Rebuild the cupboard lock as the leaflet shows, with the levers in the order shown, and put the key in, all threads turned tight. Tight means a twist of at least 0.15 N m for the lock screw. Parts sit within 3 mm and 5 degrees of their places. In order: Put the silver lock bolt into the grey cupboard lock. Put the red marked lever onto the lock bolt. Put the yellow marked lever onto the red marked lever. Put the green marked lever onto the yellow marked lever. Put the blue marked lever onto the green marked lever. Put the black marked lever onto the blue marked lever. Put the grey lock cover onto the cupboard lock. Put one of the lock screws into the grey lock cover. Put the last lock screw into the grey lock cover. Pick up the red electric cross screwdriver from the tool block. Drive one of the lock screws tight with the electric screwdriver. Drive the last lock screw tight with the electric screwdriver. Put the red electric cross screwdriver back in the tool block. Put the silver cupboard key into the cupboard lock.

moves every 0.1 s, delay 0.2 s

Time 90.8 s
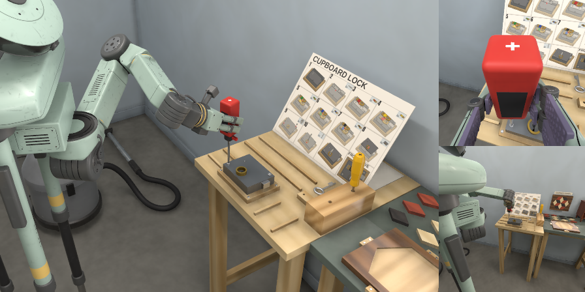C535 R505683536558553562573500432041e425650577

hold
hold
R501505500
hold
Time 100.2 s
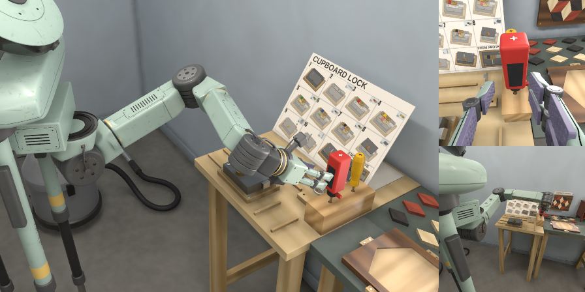C535 R556685481572556542544510411044e479655540

R491508513511514515500
R488510518515518520500
R485513522519523525500
R483515526520529527500
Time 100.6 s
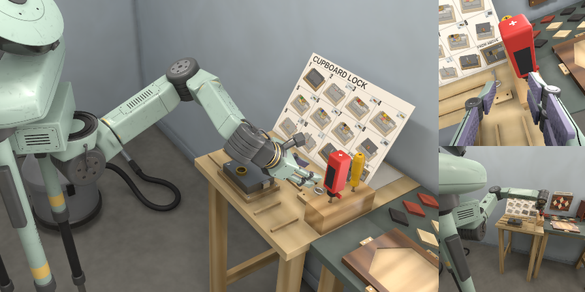C535 R552688487566565538520534408045e474653546

R482517528519535529500
R485517528518539528500
R492518526517540527500
R501518523515541526500e492513514
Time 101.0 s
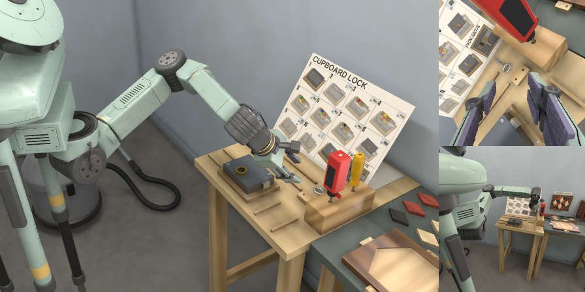C535 R545695499553579529460554426045e464652557

R509519520514542525500
R518519517512544524500
R525518515511545523500
R529518513509546521500
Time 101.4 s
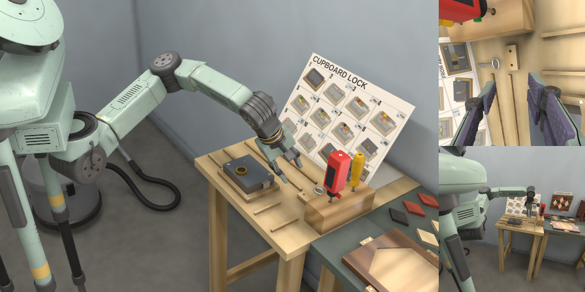C535 R548703507536591519411540478045e463657560

R530519513506547519500
R530519513503547517500
R529518512500546515500
R525515510499541512500
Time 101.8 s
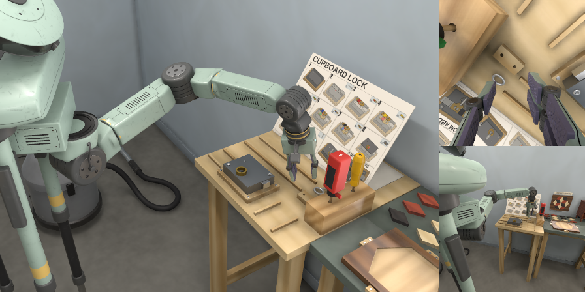C535 R560711513518598509411512543044e473664553

R520513509499533509500
R516511508500526507500
R512510505500520505500
R508513503500514504500
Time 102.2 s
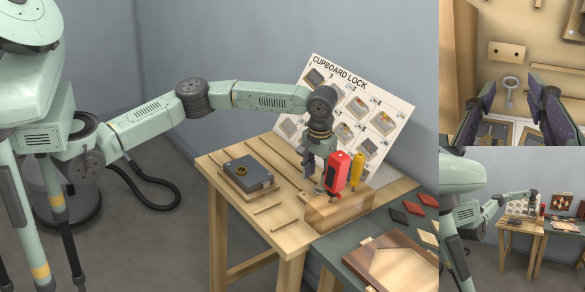C535 R569717517504600501442502581045e482670543

R505515502501508502500
R503511501501504501500
hold
hold
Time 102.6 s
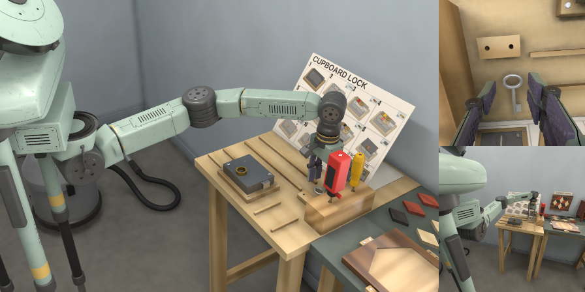C535 R572722518499600501454499589045e485673538

hold
hold
R499501500500492500500
R498503500500483500500
R498505499499480500500
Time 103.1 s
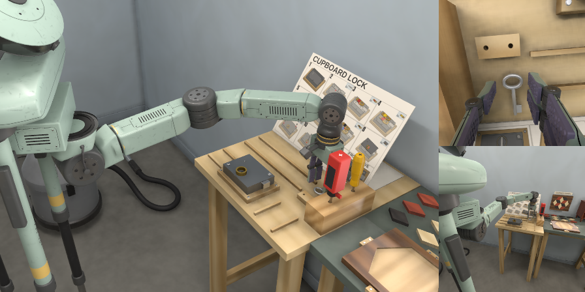C535 R572722518499600501454499589045e485673539

R498505499499483499500
R499507500500490500500
R499509500500496500500
R500511499500499500500
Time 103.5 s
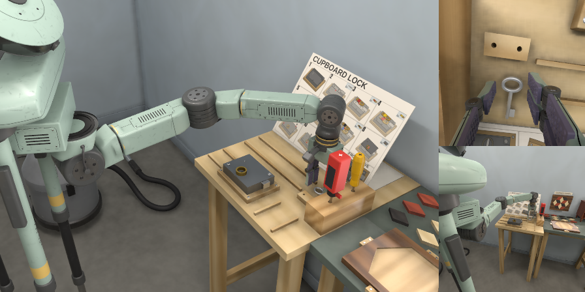C535 R571724518500600500432500574045e484674540

R500511500
hold
hold
R500500500
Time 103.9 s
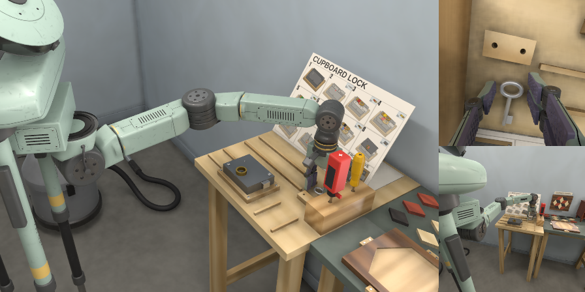C535 R571728517500600500431500572044e484676541

hold
R500500500500500500479
hold
R500500500
hold
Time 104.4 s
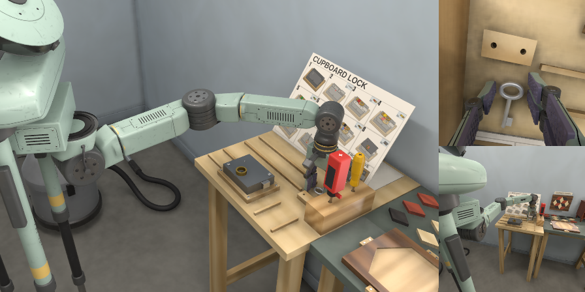C535 R571729517500600500431500572042e484676541

hold
hold
hold
hold
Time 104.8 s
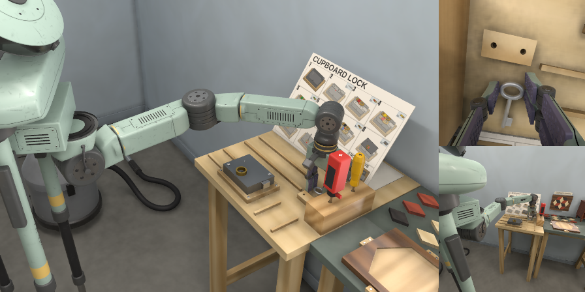C535 R571729517500600500431500572035e484676541

R500488500
R499475500
R493463501496496499500
R486459503492492498500
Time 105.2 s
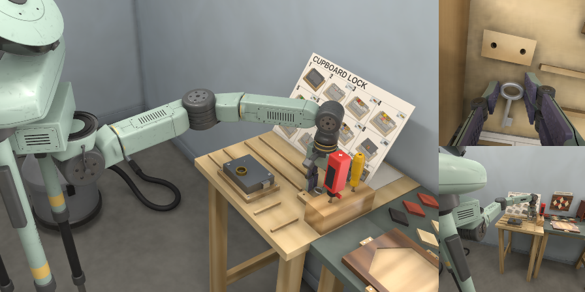C535 R571724518500600500431500572035e484673540

R475468507486487498500
R466479508481482497500
R462487509478480497500e454519556
R462488508478479497500
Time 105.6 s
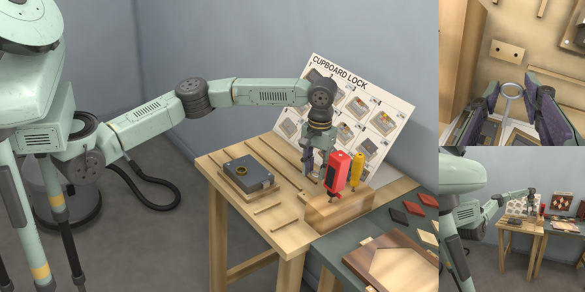C535 R563711519504599486422512561035e473670555

R462488508477479497500
R462488508478479496500
R462488509477479497500
R463489508477480498500
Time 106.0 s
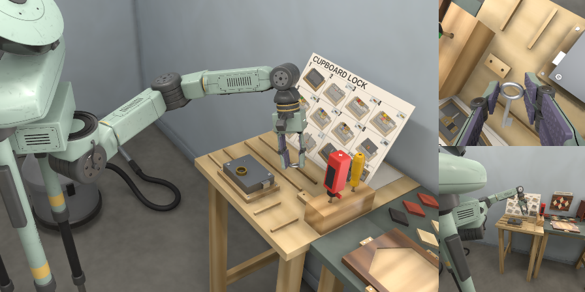C535 R547706523518590460409531528035e451681575

R468490507476483500500
R472491506474485502500
R476492505472486503500
R478492504472488504500
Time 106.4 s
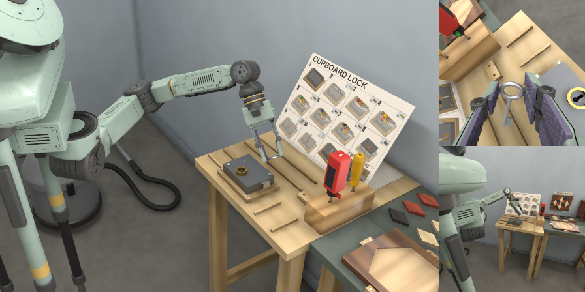C535 R533701526534572440407536490035e429695584

R480493504472490505500
R482493504472491506500
R483494504472491506500
R484494503473492506500
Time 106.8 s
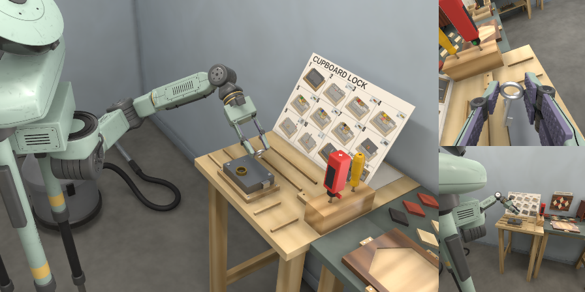C535 R524698528543546422410520462035e416713583

R486495503476493506500
R489496503479494505500
R490499503481494504500
R490502503482495503500
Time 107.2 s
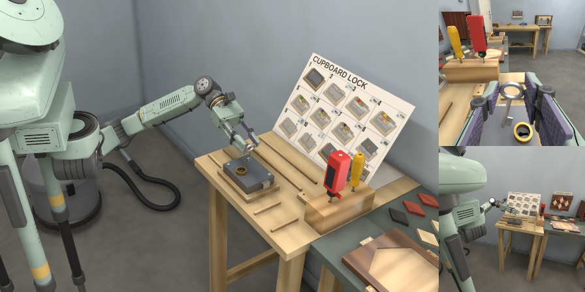C535 R517695529550520415414495449035e406727577

R492508502487496503500
R495513501491497502500
R497509500495499501500
R499504500
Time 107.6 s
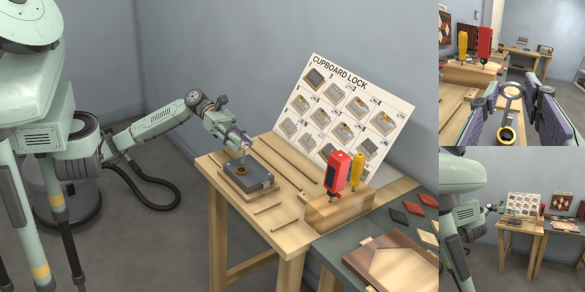C535 R514697530555503417419479445035e399738570

hold
hold
R500505500501500500500
R500509500501499499500
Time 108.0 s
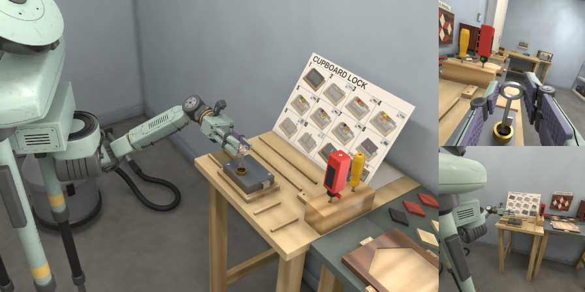C535 R513699530556500417419477446035e399740569

R500510500
R500508500e497501499
R500507500e498500500
R500506501
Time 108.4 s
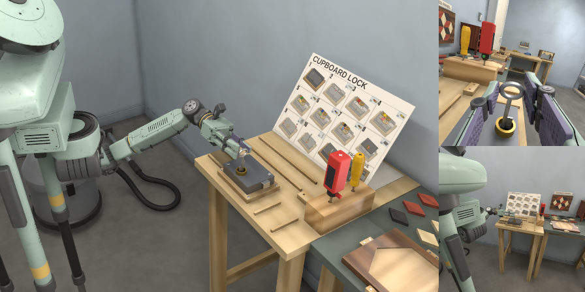C535 R513703530556500417420478445035e398741568

R500504500
R500502500
hold
hold
